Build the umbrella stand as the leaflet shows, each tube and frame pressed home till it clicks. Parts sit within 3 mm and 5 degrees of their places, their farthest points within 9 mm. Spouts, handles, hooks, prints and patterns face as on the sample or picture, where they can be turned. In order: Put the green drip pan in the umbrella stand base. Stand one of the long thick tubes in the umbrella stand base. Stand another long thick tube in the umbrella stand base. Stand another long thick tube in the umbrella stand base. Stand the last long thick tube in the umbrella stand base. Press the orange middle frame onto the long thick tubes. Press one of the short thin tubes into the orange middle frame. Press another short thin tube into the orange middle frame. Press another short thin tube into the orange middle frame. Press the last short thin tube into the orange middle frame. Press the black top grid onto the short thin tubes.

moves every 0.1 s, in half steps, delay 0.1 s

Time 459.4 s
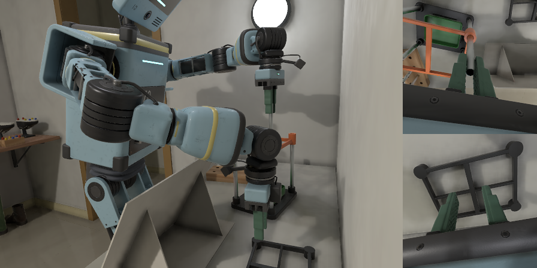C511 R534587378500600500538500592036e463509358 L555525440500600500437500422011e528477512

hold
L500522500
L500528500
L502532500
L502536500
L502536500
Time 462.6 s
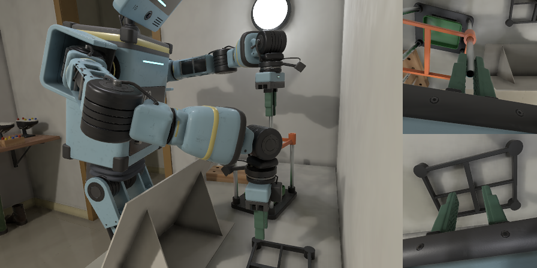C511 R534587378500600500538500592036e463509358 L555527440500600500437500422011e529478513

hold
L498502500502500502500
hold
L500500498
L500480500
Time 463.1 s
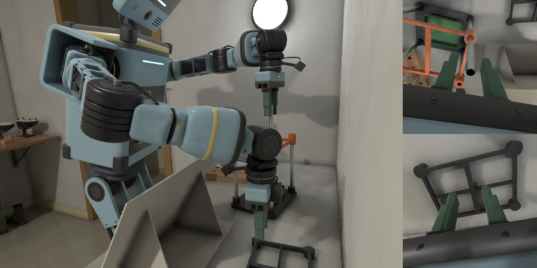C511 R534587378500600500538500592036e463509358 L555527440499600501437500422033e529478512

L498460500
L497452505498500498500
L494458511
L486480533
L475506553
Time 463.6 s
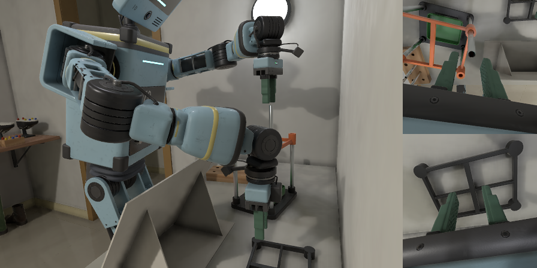C511 R534587378500600500538500592036e463509358 L554516442500600499437500422033e529473514

L469528573
L464538582
L465546586
L467548585
L471550587
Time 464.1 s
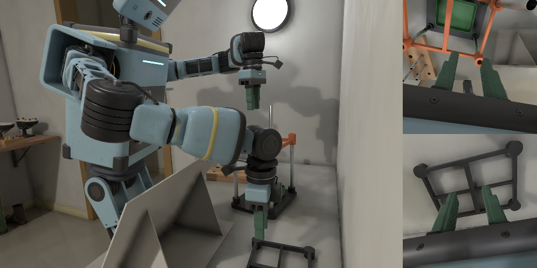C511 R534587378500600500538500592036e463509358 L545525463500600499437500422033e536477538

L475552588
L482554589
L488556588
L489556587502500500500
L492554589
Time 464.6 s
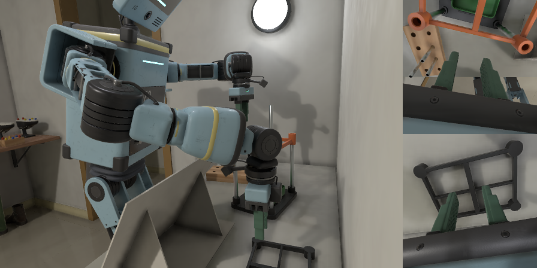C511 R534587378500600500538500592036e463509358 L540541489500600500437500422033e534487567

L492554589
L494556589e470516581
L493556587
L493556587
L494556580
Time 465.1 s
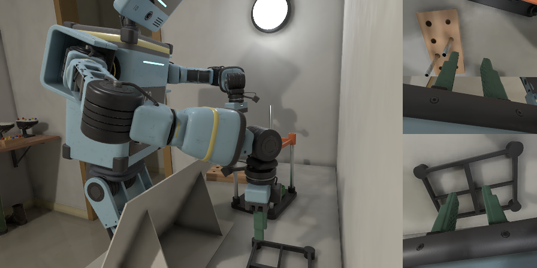C511 R534587378500600500538500592036e463509358 L538555511500600500437500422033e527491586

L495556572
L495546552
L497534529
L500520512
L501506504502500500500
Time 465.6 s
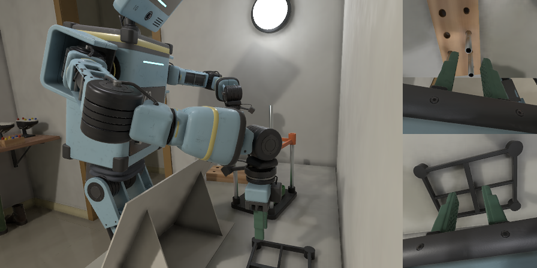C511 R534587378500600500538500592036e463509358 L537567525500600499437499422033e518496599

L500500500
hold
L500504500
L500522500
L500542500
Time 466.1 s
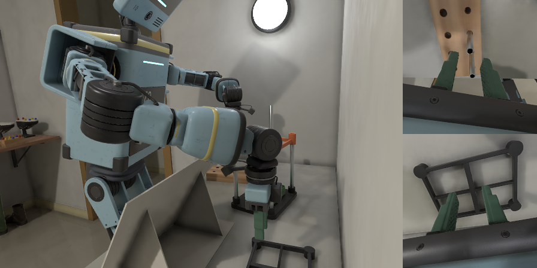C511 R534587378500600500538500592036e463509358 L537568525500600500437500422033e518496599

L500554500
L500558500
L500552500
L500540500
L500522500
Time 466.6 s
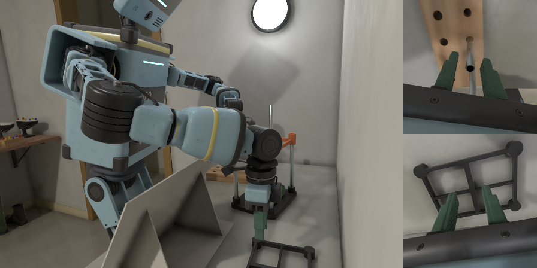C511 R534587378500600500538500592036e463509358 L537582525500600500437500422033e518502597

hold
hold
L498500500500500500466
hold
L500500500
hold
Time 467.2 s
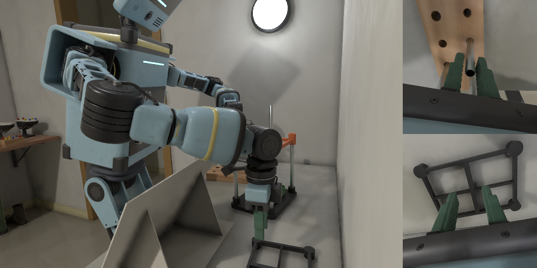C511 R534587378500600500538500592036e463509358 L537584525500600500437500422012e518503597

hold
hold
L500474500
L502448500e501472508
L511430496e505464505
L520422488500498500500e510464498
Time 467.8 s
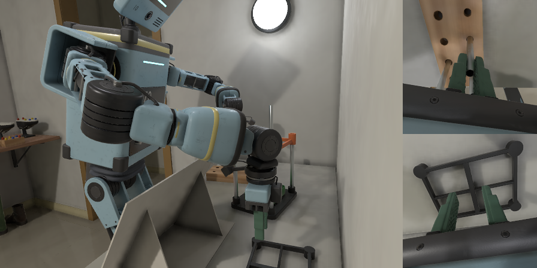C511 R534587378500600500538500592036e463509358 L537578525500600500437500422011e518500598

L541418478500492500500
L559418469500486500500
L568422463500484500500
L570424461500484500500
L570426459500484500500
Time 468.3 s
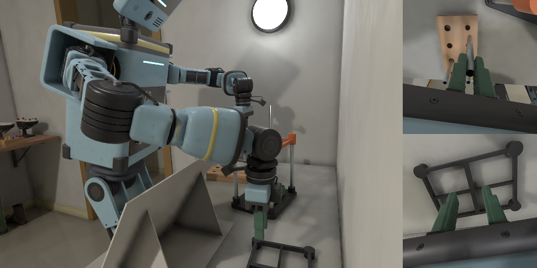C511 R534587378500600500538500592036e463509358 L549556519500600500444500417011e524492592

L567426457498484500500
L567428453500484500500
L564428450500484500500
L561430444500484498500
L558430439500484498500
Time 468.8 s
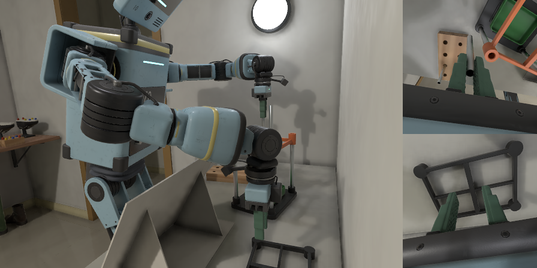C511 R534587378500600500538500592036e463509358 L568536506499600500458500409011e532484576

L555434431500482500500
L550440426500482500500
L545448423500486498500
L539456426500488498500
L530478442500492498500
